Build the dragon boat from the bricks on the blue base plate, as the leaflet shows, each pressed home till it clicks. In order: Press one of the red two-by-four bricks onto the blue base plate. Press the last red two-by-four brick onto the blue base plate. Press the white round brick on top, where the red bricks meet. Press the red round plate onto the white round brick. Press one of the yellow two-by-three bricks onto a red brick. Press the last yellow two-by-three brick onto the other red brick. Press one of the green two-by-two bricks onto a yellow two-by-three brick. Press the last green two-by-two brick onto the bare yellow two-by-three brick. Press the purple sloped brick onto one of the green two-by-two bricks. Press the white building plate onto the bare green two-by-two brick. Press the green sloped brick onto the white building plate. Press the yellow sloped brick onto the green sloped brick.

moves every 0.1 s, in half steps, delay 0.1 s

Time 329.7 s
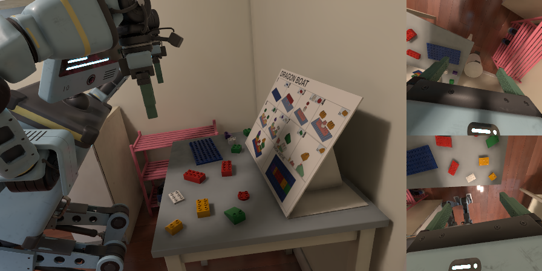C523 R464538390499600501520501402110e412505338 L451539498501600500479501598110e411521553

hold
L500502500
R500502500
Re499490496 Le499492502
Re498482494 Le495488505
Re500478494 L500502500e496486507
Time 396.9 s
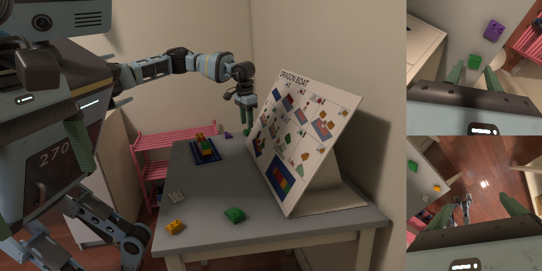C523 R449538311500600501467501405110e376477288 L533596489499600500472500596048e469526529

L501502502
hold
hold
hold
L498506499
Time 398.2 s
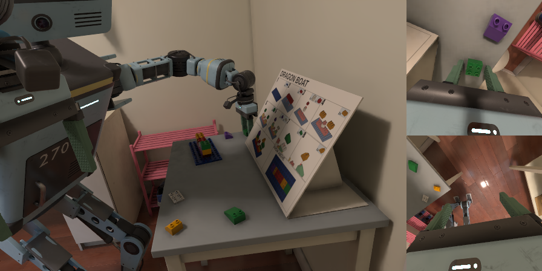C523 R449538311500600501467501405110e376477288 L532604489500600500475500597048e469529528

hold
L500500500500500500468
hold
hold
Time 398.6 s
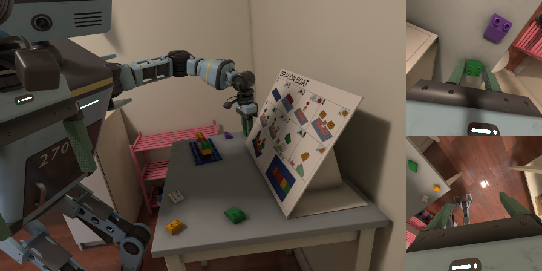C523 R449538311500600501467501405110e376477288 L532604489500600500475500597034e469529528

hold
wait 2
L498492499500498500500
L493484498500494500500
L482474497502484499500
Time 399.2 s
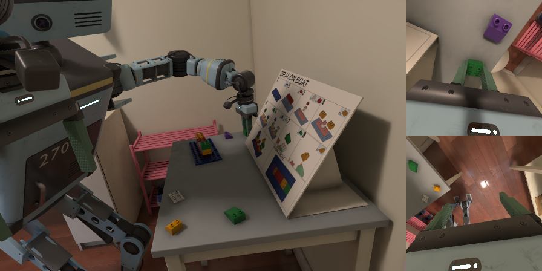C523 R449538311500600501467501405110e376477288 L532604489500600500474500597030e469529528

L467466493502470499500
L447464490500452500500e469486530
L432464486498438501500
L420468483501430502500
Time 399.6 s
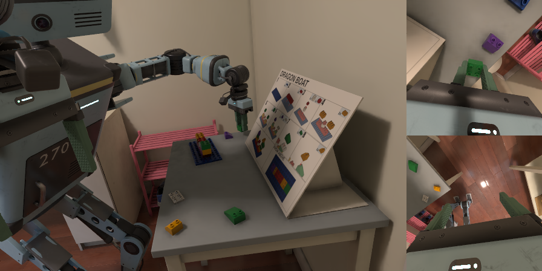C523 R449538311500600501467501405110e376477288 L525597487501600500453500588030e465527533

L416470482501426502500
L414476483500424500500
L413478481500424500500
L413482481501424502500
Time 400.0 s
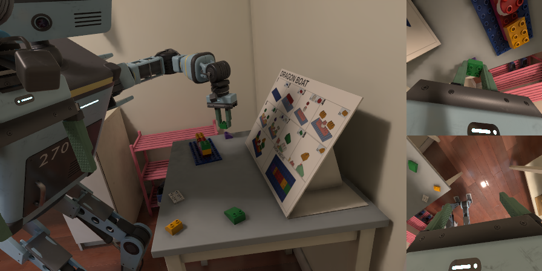C523 R449538311500600501467501405110e376477288 L507591484501600500414501550030e455527540

L416486482501426502500
L427492485501436502500
L442496487500450500500
L462500492500466500500
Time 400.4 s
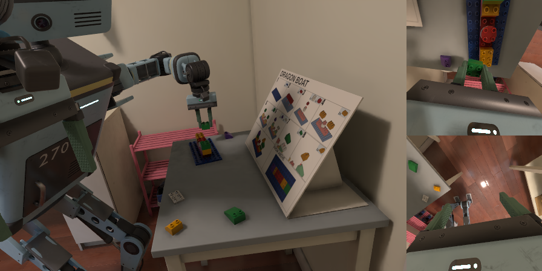C523 R449538311500600501467501405110e376477288 L489587480500600501400500499030e448529545

L480504495498480501500
L491506498
L498508501501498502500
L500508500
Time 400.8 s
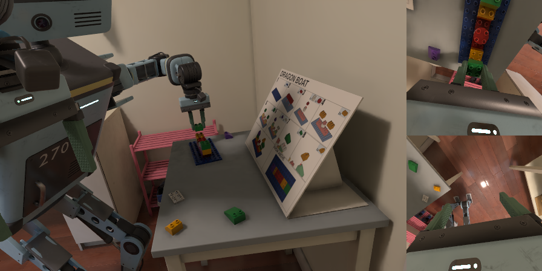C523 R449538311500600501467501405110e376477288 L483588479500600500402500482030e446530546

L500508500500500500500
L500506500
L500504500
hold
